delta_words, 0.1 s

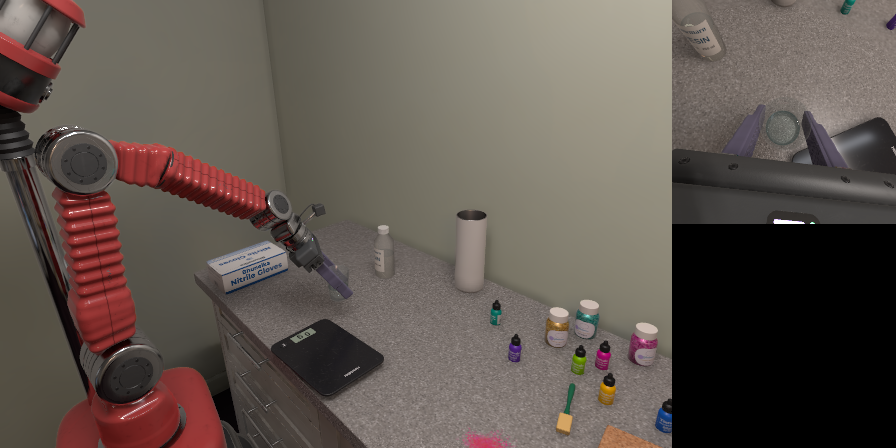R -24 582 1004, 56 82 10, 17 0 -99, 57. Camera 1578, -3 38 92, 100 8 0

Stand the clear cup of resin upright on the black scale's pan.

R left 5 near 47 cw 6 close 4
